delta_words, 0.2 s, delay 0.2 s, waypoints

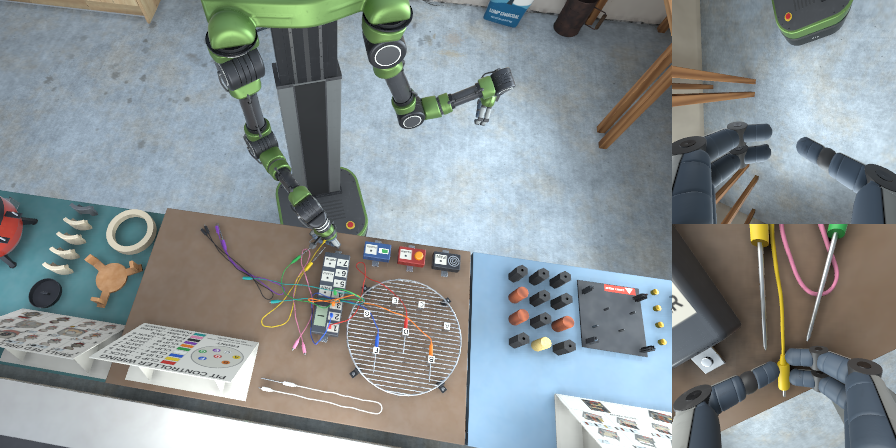R -49 1540 617, -5 100 3, -84 -6 54, 6, tips 0 -13 128, 12 10 131, -12 11 131. L 577 1434 1112, -12 96 -27, 11 28 95, 23, tips 0 21 129, 12 -20 131, -12 -19 131. Base. Camera 2389, 0 91 41, 100 0 0

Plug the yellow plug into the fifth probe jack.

R left 2 down 7 away 2 cw 1 tipleft 1 close 6t500512494i500490494m500489494 L right 0 tipaway 1 open 1t500501501i500499500m500499500 B500500500
